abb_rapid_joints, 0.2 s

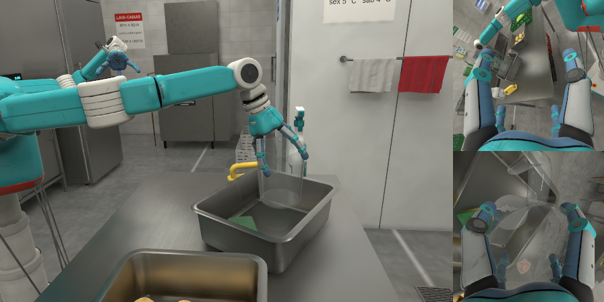R joints 76 76 -66 45 -96 74 -111, 568 -681 204, 34 -25 -91, 8 -95 29, 122, tips 0 -69 123, 68 0 123, 0 66 124, -63 0 125. L joints 76 36 -27 76 -54 89 -137, 459 55 380, -33 -84 -42, -93 36 0, 126, tips 0 73 123, 73 0 123, 0 -73 123, -73 0 123. Torso joints 493. Camera 33 -1170 463, 57 76 -32, 79 -61 -3
T_ROB_R: MoveAbsJ [75.6,75.9,-66.0,45.0,-96.1,73.6,-111.0], vmax, fine, tool0;
T_ROB_R: g_MoveTo 122.1;
T_ROB_R: Set_thumb [0.0,-69.5,122.6];
T_ROB_R: Set_index [67.9,0.0,122.7];
T_ROB_R: Set_middle [0.0,66.0,124.3];
T_ROB_R: Set_ring [-63.1,0.0,125.4];
T_ROB_L: MoveAbsJ [76.1,36.3,-27.0,76.1,-54.1,89.2,-137.2], vmax, fine, tool0;
T_ROB_L: g_MoveTo 126.1;
T_ROB_L: Set_thumb [0.0,72.7,123.1];
T_ROB_L: Set_index [72.8,0.0,123.1];
T_ROB_L: Set_middle [0.0,-72.8,123.1];
T_ROB_L: Set_ring [-72.8,0.0,123.1];
Set_torso [492.8];

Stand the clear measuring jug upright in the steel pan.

T_ROB_R: MoveAbsJ [71.1,76.0,-65.9,47.0,-95.5,69.5,-109.5], vmax, fine, tool0;
T_ROB_R: g_MoveTo 107.6;
T_ROB_R: Set_thumb [-1.0,-69.2,123.5];
T_ROB_R: Set_index [36.9,5.0,126.6];
T_ROB_R: Set_middle [-2.0,42.4,128.2];
T_ROB_R: Set_ring [-38.1,6.0,127.4];
T_ROB_L: MoveAbsJ [76.1,36.3,-27.0,76.2,-54.1,89.2,-137.2], vmax, fine, tool0;
